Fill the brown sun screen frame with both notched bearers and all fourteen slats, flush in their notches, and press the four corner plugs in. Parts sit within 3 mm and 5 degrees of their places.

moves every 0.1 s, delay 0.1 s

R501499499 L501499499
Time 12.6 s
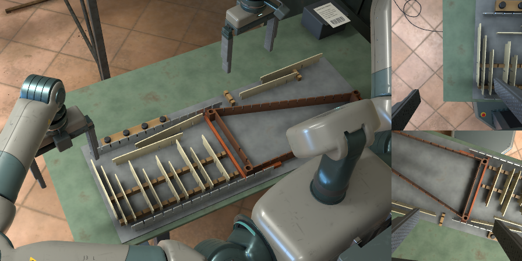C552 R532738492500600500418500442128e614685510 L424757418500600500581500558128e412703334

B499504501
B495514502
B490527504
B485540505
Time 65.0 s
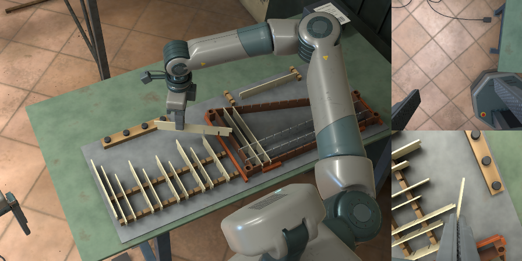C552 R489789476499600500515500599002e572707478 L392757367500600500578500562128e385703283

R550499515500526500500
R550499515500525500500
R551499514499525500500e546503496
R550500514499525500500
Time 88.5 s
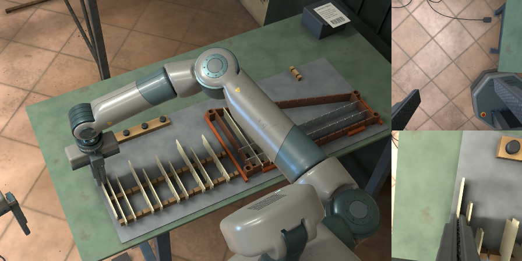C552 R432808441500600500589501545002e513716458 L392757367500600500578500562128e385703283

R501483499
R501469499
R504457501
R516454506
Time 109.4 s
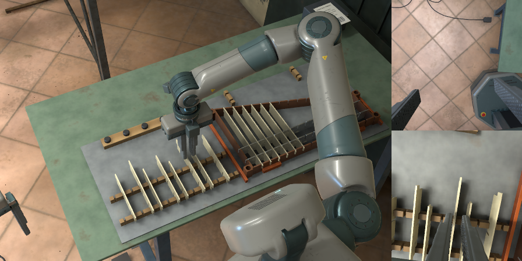C552 R493799459500600500590500544016e572707478 L392757367500600500578500562128e385703283

hold
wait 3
R502500500
R503500500
hold
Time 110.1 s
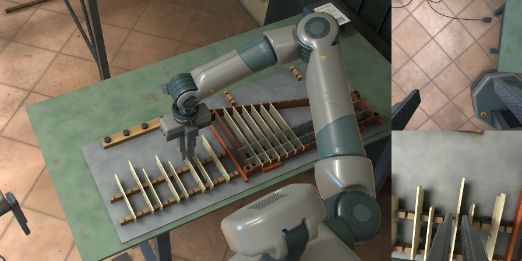C552 R492800459499600500590501544016e572707478 L392757367500600500578500562128e385703283

R502499500
hold
hold
R501503500
R501508499
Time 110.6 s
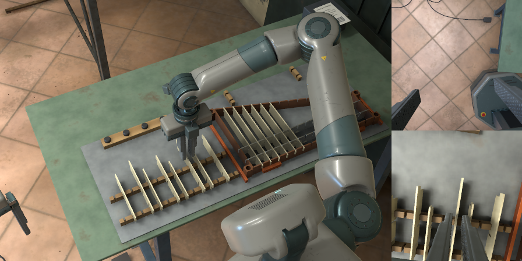C552 R492800459500600500590501544016e572707478 L392757367500600500578500562128e385703283

R502515499
R501518499
R501516500
R501511500
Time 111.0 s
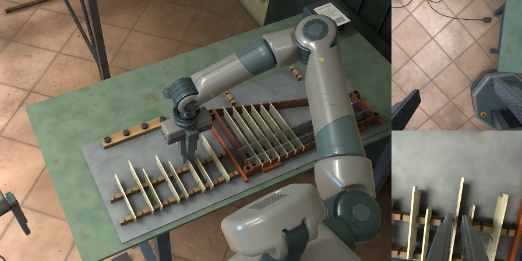C552 R493803459500600500590500544016e571710479 L392757367500600500578500562128e385703283

hold
hold
hold
R501500500500500500484
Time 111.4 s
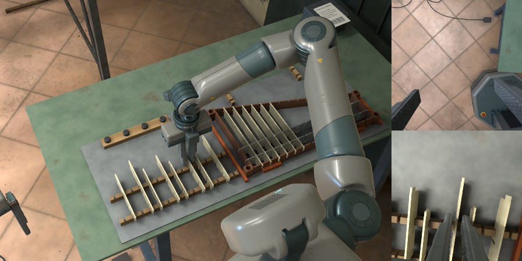C552 R493806459500600500590501544016e571711479 L392757367500600500578500562128e385703283

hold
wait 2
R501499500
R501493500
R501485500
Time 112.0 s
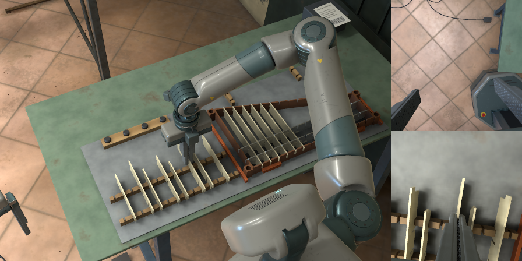C552 R493806459500600500590500544002e571711479 L392757367500600500578500562128e385703283

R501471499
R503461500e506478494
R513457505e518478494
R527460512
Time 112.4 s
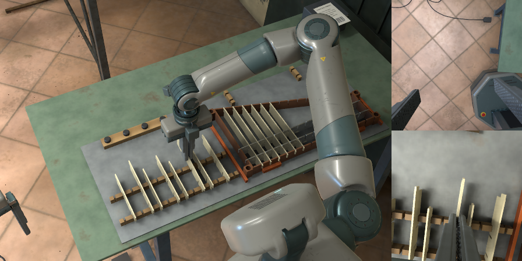C552 R493800459499600500590500544004e572708478 L392757367500600500578500562128e385703283

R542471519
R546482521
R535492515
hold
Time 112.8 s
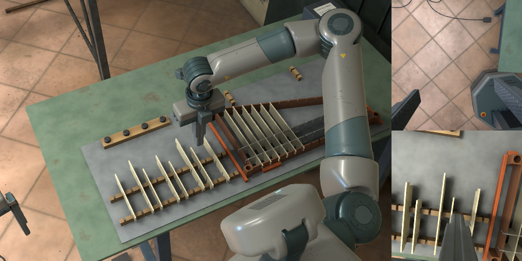C552 R500790463499600500590501544000e585704477 L392757367500600500578500562128e385703283

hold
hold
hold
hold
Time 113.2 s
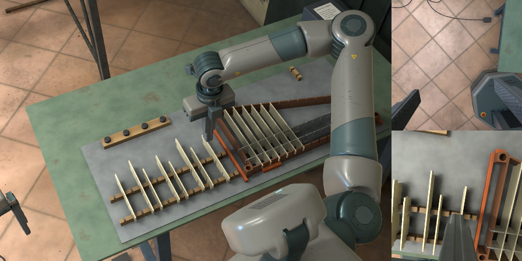C552 R507789466499600500590501544000e590705477 L393757367500600500578500562128e385703283

R500500499500500500516
R491503495
R481507491
R468513486
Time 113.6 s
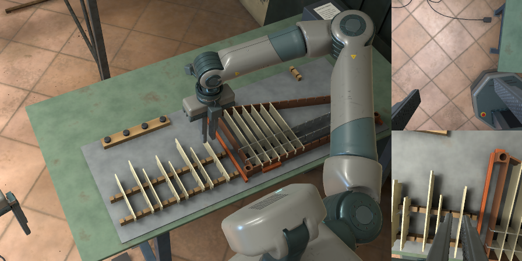C552 R506789466500600500590501544016e589705477 L393757367500600500578500562128e385703283

R460518483
R464524484
R475526488
R487520493
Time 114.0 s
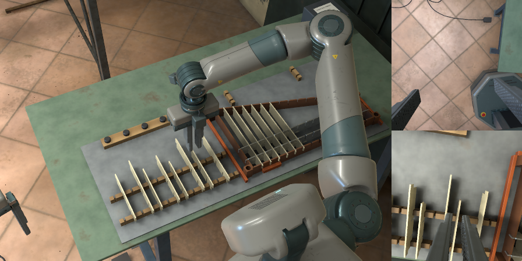C552 R497793462500600500590500544016e576706478 L392757367500600500578500562128e385703283

R495511497
hold
hold
hold
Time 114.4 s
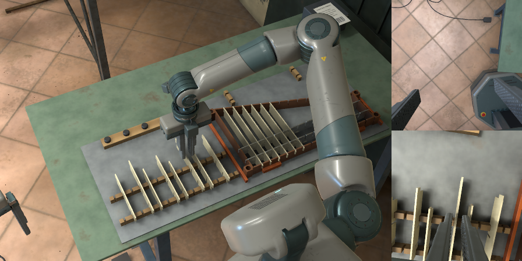C552 R492799459500600500590500544016e572709479 L392757367500600500578500562128e385703283

R501505500e497500500
R500510500501500501500e497504501
R500516500e496508502
R501518500e495510502
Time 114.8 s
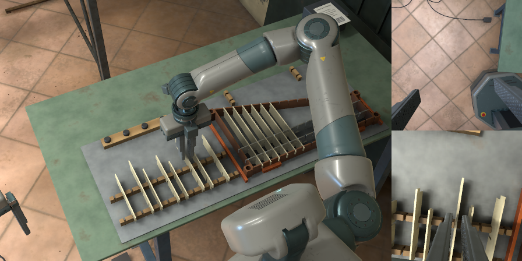C552 R492801460499600500590501544016e572709479 L392757367500600500578500562128e385703283

R501516500
R501512499
hold
hold
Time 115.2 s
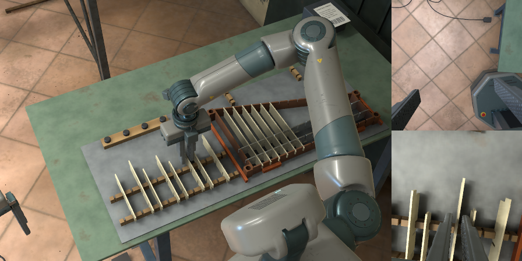C552 R492806460499600500590501544016e571711479 L392757367500600500578500562128e385703283

hold
R501499500500500500484
hold
hold
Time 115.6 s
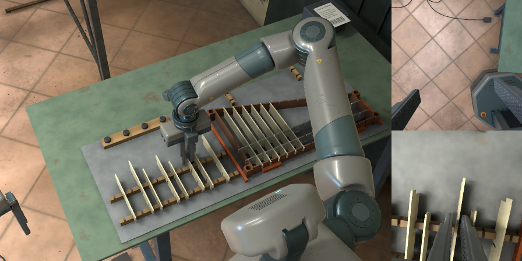C552 R492807460499600501590501544003e570712479 L392757367500600500578500562128e385703283

hold
R501498500
R501493500
R501484500
R501471499
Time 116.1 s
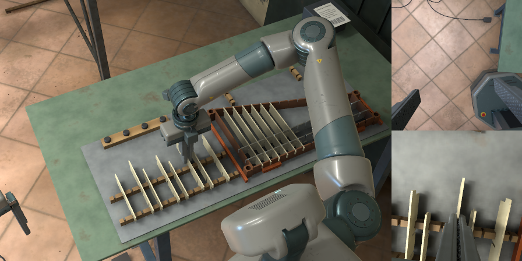C552 R492806460499600500590501544002e570711479 L392757367500600500578500562128e385703283

R503461500
R514457505
R527460511
R543471519e548490496
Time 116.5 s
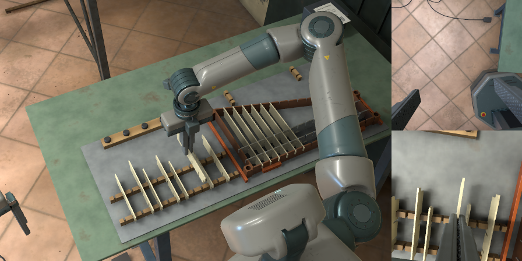C552 R493795460499600501590501544002e574707478 L392757367500600500578500562128e385703283

R554482524
R561491528
R563496528
R564498529
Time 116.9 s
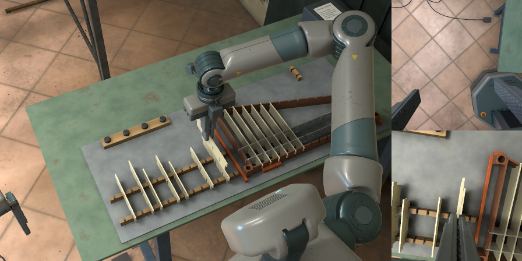C552 R509789468498600500590501544002e591705477 L393757367500600500578500562128e385703283

R564499528e562516488
R564499529e560517485
R564499528e558519483
R564500528500500499500e556520481
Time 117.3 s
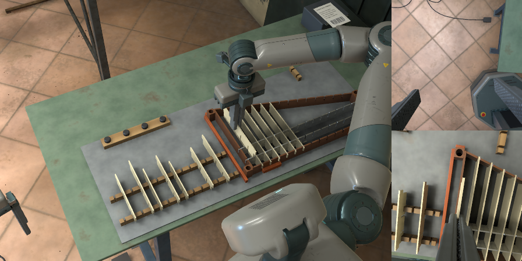C552 R529789478498600500590501544002e612710474 L393757367500600500578500562128e385703283

R563500529
R563500529
R563500528
R562503527
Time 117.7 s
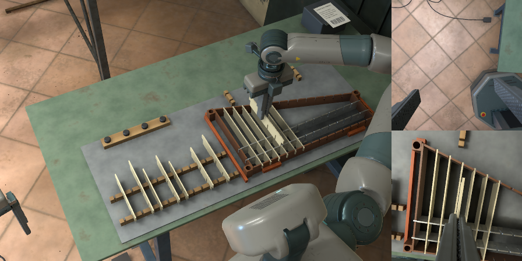C552 R549789487499600500590501545002e630717467 L393757367500600500578500562128e385703283

R560506526
R550513522
R539519517
R524521510
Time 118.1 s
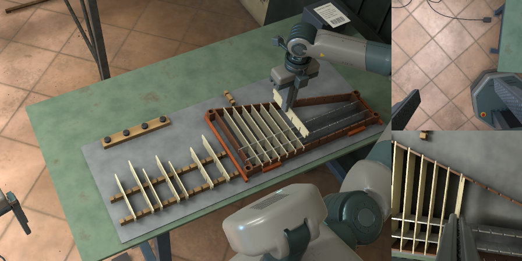C552 R565791495499600500590501544002e644726460 L393757367500600500578500562128e385703283

R512519505
R505512501
hold
hold
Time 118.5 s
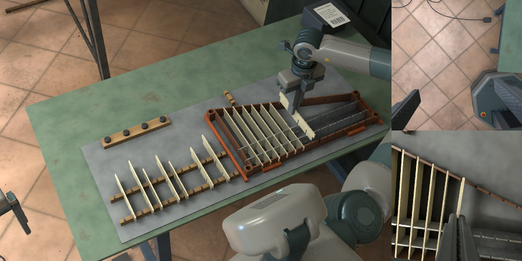C552 R571797498499600500590500544002e647729458 L393757367500600500578500562128e385703283

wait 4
R499498499
hold
hold
hold
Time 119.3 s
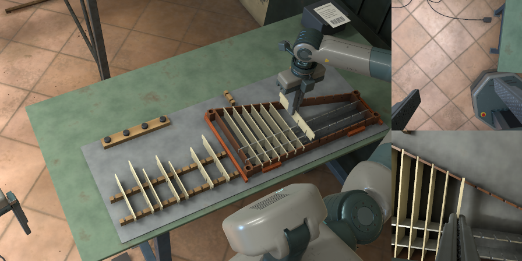C552 R571797498499600500590500544002e647729458 L393757367500600500578500562128e385703283

R500500498
R500501497
R500502497
R500504498
R500507499
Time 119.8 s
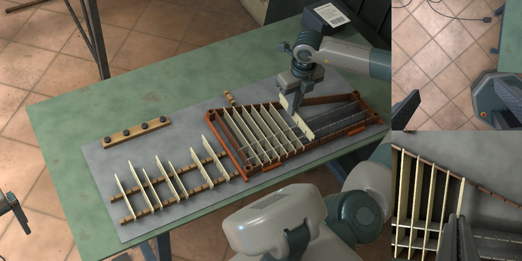C552 R571798498499600500590500544002e647730458 L393757367500600500578500562128e385703283

R500510499
R500511499
R500511499
R500509499e497498502
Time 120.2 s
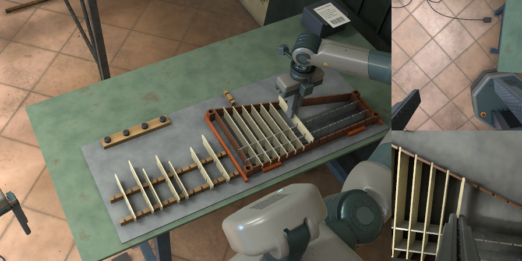C552 R571801498499600500590500544002e647730458 L393757367500600500578500562128e385703283

R500508499e497497502
R501508499
R501510498
R501513498
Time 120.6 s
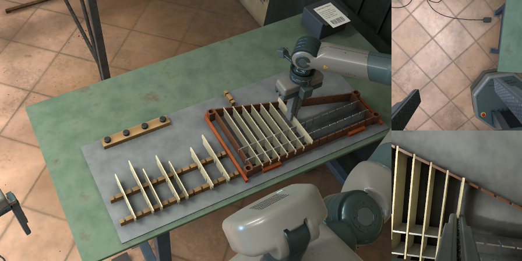C552 R571804498499600501590500544002e647730458 L393757367500600500578500562128e385703283

R501515499
R501516499
hold
hold
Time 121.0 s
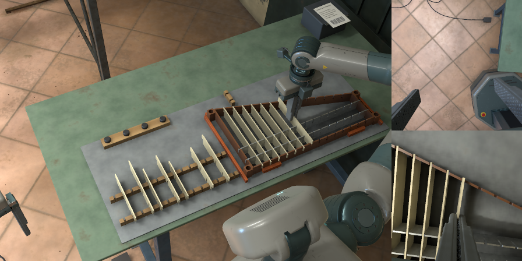C552 R571804498499600501590500544002e646730458 L393757366500600500578500562128e385703284

hold
R501506499
R500497499500500500500
R500489499
R500483499
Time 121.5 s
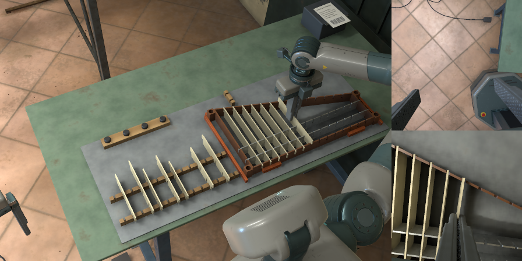C552 R571804498499600501590500544002e646730458 L393757367500600500578500562128e385703284

R500477498
R500477498
R500484498
hold
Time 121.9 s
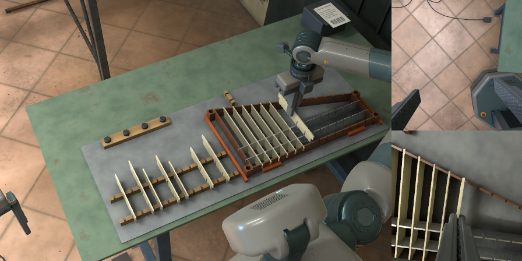C552 R570798497499600502590500545002e647729458 L393757367500600500578500562128e385703283

hold
hold
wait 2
R501499500
R502500501
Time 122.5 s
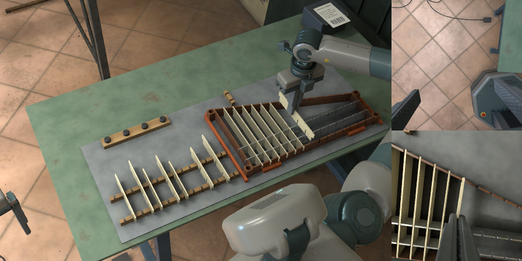C552 R570796497499600501590500544002e647729458 L393757367500600500578500562128e385703283

R502503501
R502505500
R501506499
R500506499
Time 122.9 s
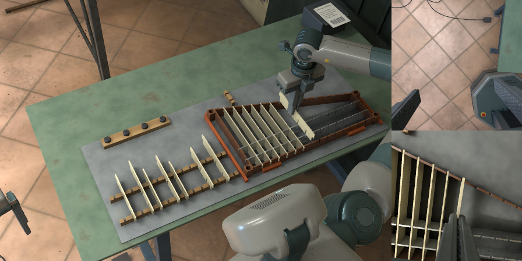C552 R571797498499600501590500544002e647729458 L393757367500600500578500562128e385703283

R500508498
R500510498
R500511499
R500510499
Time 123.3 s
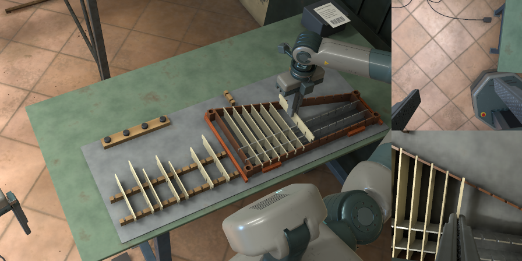C552 R571800498500600501590500544002e647730458 L393757367500600500578500562128e385703283

R500509499
R501508499
R501509499
R501510499
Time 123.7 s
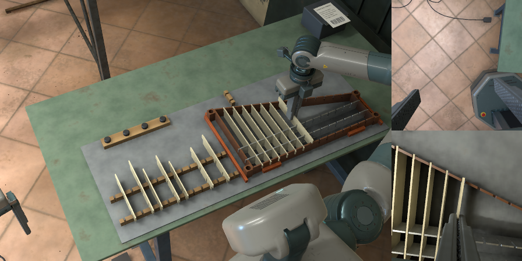C552 R571803498499600501590500544002e647730458 L393757367500600500578500562128e385703283

R500510499
R500509499
R500506499
hold
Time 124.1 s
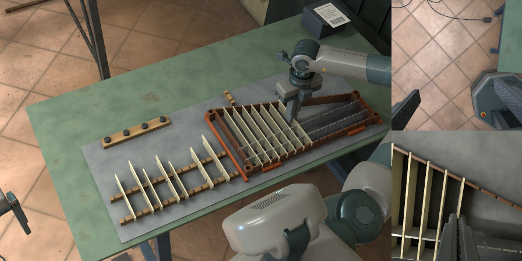C552 R571807498499600501590500544002e647731458 L393757367500600500578500562128e385703283

hold
hold
R501499499500500500514
hold
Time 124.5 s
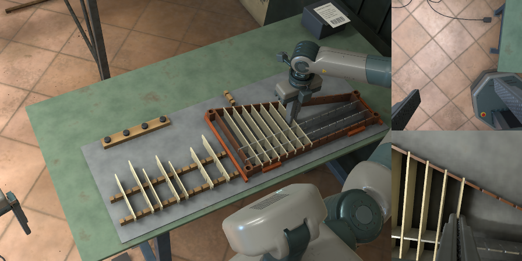C552 R571808498499600501590500544002e647731458 L393757367500600500578500562128e385703283

hold
R500499499
R500497499
R500488499
R498476498
